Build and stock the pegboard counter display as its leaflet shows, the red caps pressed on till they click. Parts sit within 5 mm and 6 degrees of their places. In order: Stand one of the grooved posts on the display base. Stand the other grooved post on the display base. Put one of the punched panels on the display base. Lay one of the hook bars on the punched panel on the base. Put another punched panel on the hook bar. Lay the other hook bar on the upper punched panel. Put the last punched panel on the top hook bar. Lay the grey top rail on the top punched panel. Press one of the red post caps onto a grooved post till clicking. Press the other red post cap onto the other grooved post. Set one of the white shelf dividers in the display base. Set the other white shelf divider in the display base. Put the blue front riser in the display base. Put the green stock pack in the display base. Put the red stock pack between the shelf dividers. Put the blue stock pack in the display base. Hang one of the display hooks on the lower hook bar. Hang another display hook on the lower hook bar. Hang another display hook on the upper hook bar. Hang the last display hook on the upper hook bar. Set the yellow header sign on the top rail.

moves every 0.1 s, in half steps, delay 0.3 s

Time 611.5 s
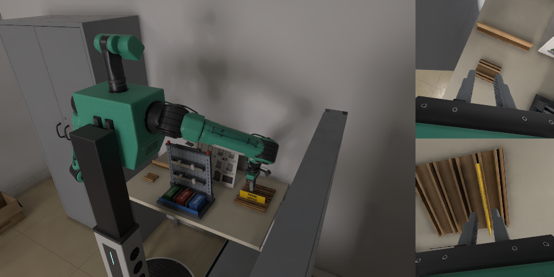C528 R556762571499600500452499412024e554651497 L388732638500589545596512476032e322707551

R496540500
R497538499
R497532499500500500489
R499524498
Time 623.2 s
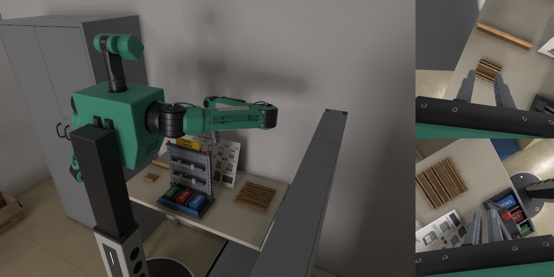C528 R507688577510594468424487436011e557623522 L388732638500589545596512476032e322707551

R550580469491520491500
R544582468492520493500
R541584465492520493500e497524490
R540584463492520493500
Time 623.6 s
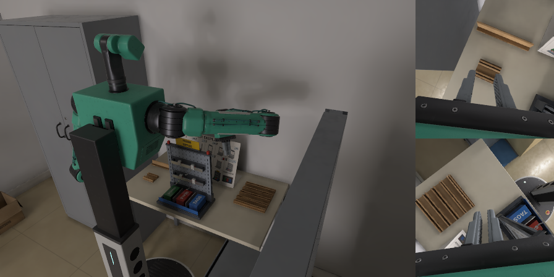C528 R521705571510591459415487449011e558629515 L388732638500589545596512476032e322707551

R540584463489520492500
R540584463489522492500
R541578465492520493500
R543568466490520494500
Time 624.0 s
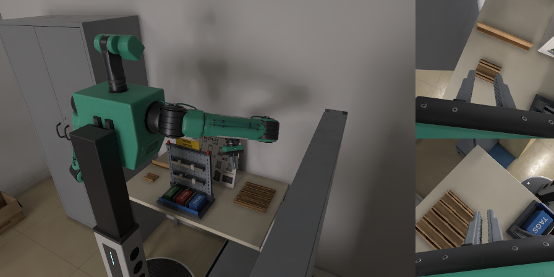C528 R530724563508587452408488464011e557635512 L388732638500589545596512476032e322707551

R538554473490516494500
R528534480493512495500
R517516490
R506506495499502498500
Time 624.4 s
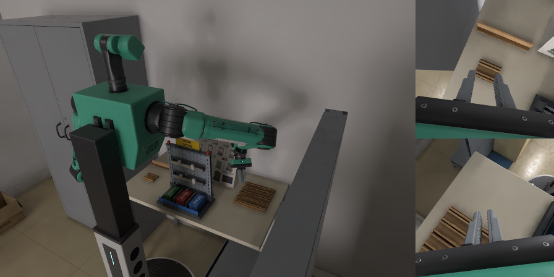C528 R540741556504582443403491480011e555642511 L388732638500589545596512476032e322707552

hold
hold
hold
hold
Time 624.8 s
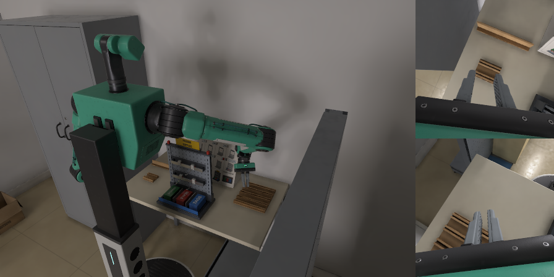C528 R544745554503581441402492484011e554645511 L388732638500589545596512476032e322707551

hold
R496496500
hold
hold
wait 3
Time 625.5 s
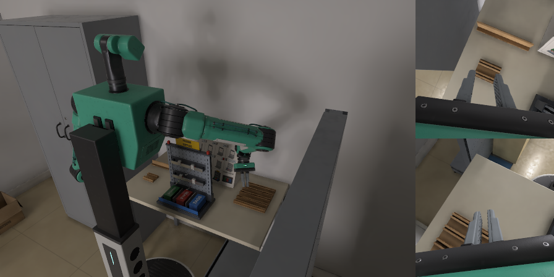C528 R543744554503581441402492484011e554645512 L388732638500589545596512476032e322707551

hold
hold
hold
hold
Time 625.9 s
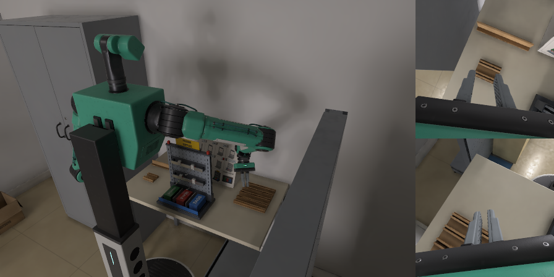C528 R543744554503581441402492484011e554645512 L388732638500589545596512476032e322707552

hold
hold
hold
hold
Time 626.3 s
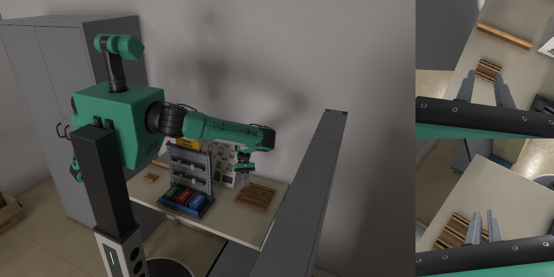C528 R543744554503581441402492484011e554645512 L388732638500589545596512476032e322707552

done
